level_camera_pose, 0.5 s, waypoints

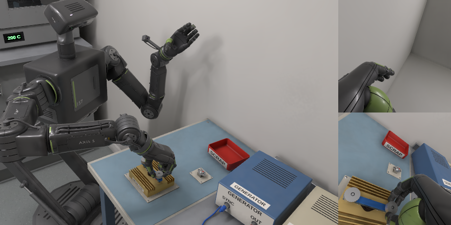R 4 686 752, 0 100 0, 92 1 38, 17, tips 15 30 124, 24 62 125, 6 63 125, -10 43 56, -22 42 51. L 52 363 1109, 3 -33 -94, -67 70 -26, 96, tips 15 12 123, 21 -106 124, 4 -106 125, -13 -107 122, -28 -104 102. Base. Camera 756, 3 52 85, 100 -5 0
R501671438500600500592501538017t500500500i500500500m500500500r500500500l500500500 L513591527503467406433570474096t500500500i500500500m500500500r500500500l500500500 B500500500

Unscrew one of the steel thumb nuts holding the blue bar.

R501671438500600500518500598003t500515495i498491497m499493497 L513591527504469405433569474096
